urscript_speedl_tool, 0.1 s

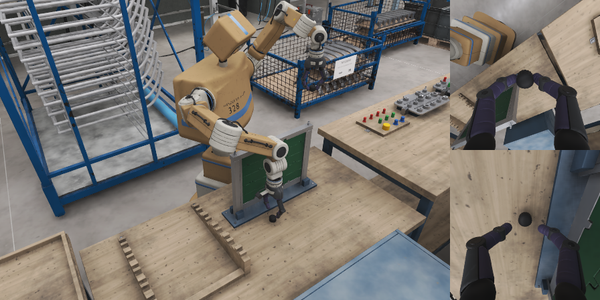R 147 979 962, 0 100 0, -53 0 85, 45, tips 0 -31 146, 0 31 146. L 370 652 1411, 0 100 0, 100 0 1, 24, tips 0 20 146, 0 -20 146. Base. Camera 1779, -3 57 82, 100 5 0

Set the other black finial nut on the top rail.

speedl(in_tool([-0.001, 0.002, 0.056, 0.00, 0.00, 0.00]), a=5) # right
rq_move(176) # right
set_thumb([0.000, 0.040, 0.000]) # right
set_index([0.000, -0.050, 0.001]) # right
speedl(in_tool([0.000, 0.000, 0.000, 0.00, 0.00, 0.00]), a=5) # left
rq_move(238) # left
set_thumb([0.000, 0.000, 0.000]) # left
set_index([0.000, 0.000, 0.000]) # left
set_base([0.000, 0.000, 0.00])
